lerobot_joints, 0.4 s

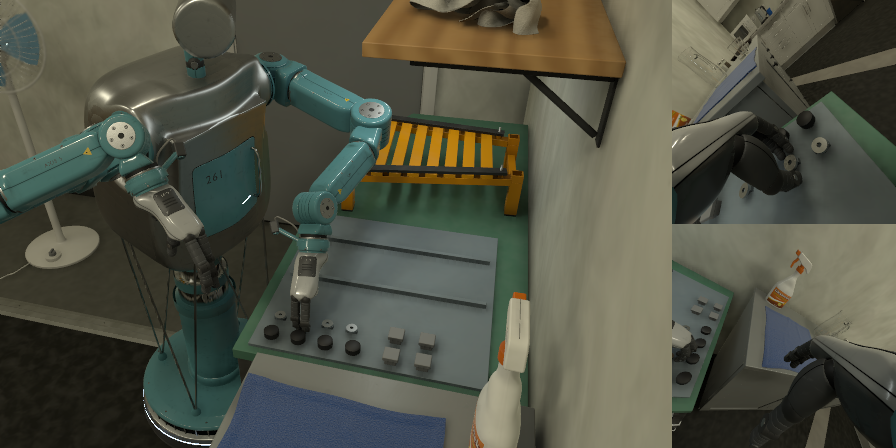R joints 141 86 -100 139 81 -91 63, 401 -340 263, 0 0 -100, 98 -21 0, 96, tips 15 -12 123, 21 106 124, 4 106 125. L joints 92 4 -102 89 59 -46 39, 464 -136 25, 0 0 -100, -50 87 0, 27, tips 15 -26 125, 24 -68 125, 6 -68 125. Torso joints 238. Base. Camera 1017 -815 852, -47 68 -57, 82 57 -1
{"right_j1.pos": 141.2, "right_j2.pos": 85.6, "right_j3.pos": -100.2, "right_j4.pos": 138.8, "right_j5.pos": 81.2, "right_j6.pos": -91.3, "right_j7.pos": 63.2, "right_grip.pos": 100, "right_thumb_x.pos": 15.0, "right_thumb_y.pos": -12.0, "right_thumb_z.pos": 123.1, "right_index_x.pos": 21.2, "right_index_y.pos": 105.7, "right_index_z.pos": 124.2, "right_middle_x.pos": 4.1, "right_middle_y.pos": 106.3, "right_middle_z.pos": 125.3, "left_j1.pos": 92.1, "left_j2.pos": 3.6, "left_j3.pos": -101.8, "left_j4.pos": 89.3, "left_j5.pos": 58.9, "left_j6.pos": -46.1, "left_j7.pos": 38.5, "left_grip.pos": 28, "left_thumb_x.pos": 15.2, "left_thumb_y.pos": -25.6, "left_thumb_z.pos": 124.6, "left_index_x.pos": 24.1, "left_index_y.pos": -67.6, "left_index_z.pos": 125.5, "left_middle_x.pos": 6.1, "left_middle_y.pos": -67.9, "left_middle_z.pos": 125.2, "t1.pos": 237.6, "forward.pos": 0.0, "left.pos": 0.0, "turn_left.pos": 0.0}

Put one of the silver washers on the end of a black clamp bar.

{"right_j1.pos": 141.2, "right_j2.pos": 85.6, "right_j3.pos": -100.2, "right_j4.pos": 138.9, "right_j5.pos": 81.2, "right_j6.pos": -91.3, "right_j7.pos": 63.2, "right_grip.pos": 100, "right_thumb_x.pos": 15.0, "right_thumb_y.pos": -12.0, "right_thumb_z.pos": 123.1, "right_index_x.pos": 21.2, "right_index_y.pos": 105.6, "right_index_z.pos": 124.3, "right_middle_x.pos": 4.0, "right_middle_y.pos": 106.3, "right_middle_z.pos": 125.3, "left_j1.pos": 91.9, "left_j2.pos": 3.6, "left_j3.pos": -101.9, "left_j4.pos": 89.2, "left_j5.pos": 58.7, "left_j6.pos": -46.1, "left_j7.pos": 38.6, "left_grip.pos": 17, "left_thumb_x.pos": 15.2, "left_thumb_y.pos": -31.9, "left_thumb_z.pos": 124.6, "left_index_x.pos": 24.1, "left_index_y.pos": -61.9, "left_index_z.pos": 125.5, "left_middle_x.pos": 6.1, "left_middle_y.pos": -62.9, "left_middle_z.pos": 125.1, "t1.pos": 237.7, "forward.pos": 0.0, "left.pos": -0.1, "turn_left.pos": 0.0}
